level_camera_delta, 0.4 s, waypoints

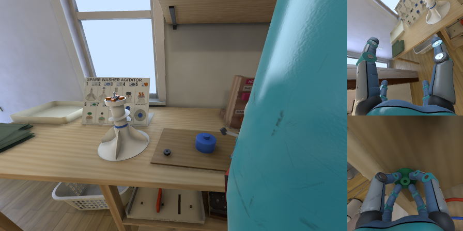R 255 345 310, 0 100 1, 99 0 14, 26, tips 0 -20 123, 20 0 123, 0 19 123, -19 0 123. L -396 -89 -135, -29 48 83, 96 15 25, 126, tips 0 73 123, 73 0 123, 0 -73 123, -73 0 123. Base. Head -57 26. Camera 369, 0 43 90, 100 0 0

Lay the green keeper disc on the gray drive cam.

R500502500500500500491t500505500i495500500m500496500r504500500 L500500500 B500500500
